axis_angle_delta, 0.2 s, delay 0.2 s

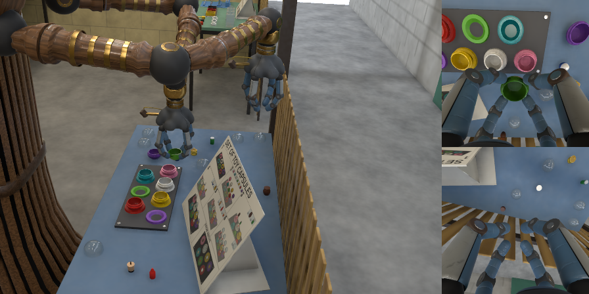R 801 13 329, 0 -1 -100, 54 84 0, 35, tips 0 -27 179, 28 0 179, 0 27 179, -27 0 179. L 508 11 129, 0 0 -100, -71 71 0, 49, tips 0 33 179, 36 0 178, 0 -35 178, -34 0 179. Base. Camera 668 -1421 950, 0 87 -49, 100 2 5

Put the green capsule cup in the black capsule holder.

right gripper: 3.5; thumb: 0.0 -0.1 -0.1; index: 0.0 0.0 -0.1; middle: 0.0 0.0 0.0; ring: 0.1 0.0 0.1
left position: -7.4 -6.9 -1.4; rotation: -0.51 0.81 -0.30 0.3; gripper: 3.4; thumb: 0.0 -0.8 -0.4; index: -1.1 -0.1 -0.5; middle: 0.0 1.2 -0.5; ring: 1.2 0.0 -0.5
base: 0.0 0.0 0.0
